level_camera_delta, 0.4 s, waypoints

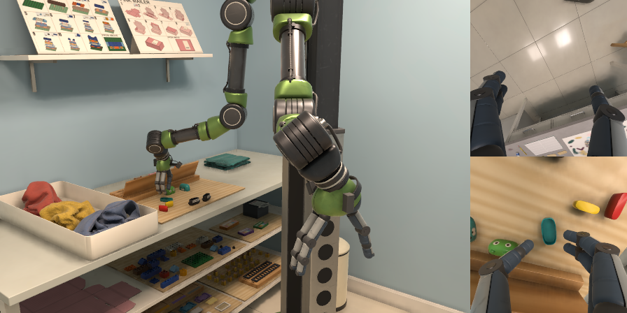R -312 566 1792, 0 100 0, -26 0 -97, 47, tips 0 -33 146, 12 31 146, -12 31 147. L 176 361 716, 0 100 0, 94 0 34, 126, tips 0 75 145, 12 -74 147, -12 -74 147. Base. Camera 632, 0 23 97, 100 1 0

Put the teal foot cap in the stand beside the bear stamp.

R502506498500502500499t500500500i500500500m500500500 L500500500500500500500 B500500500
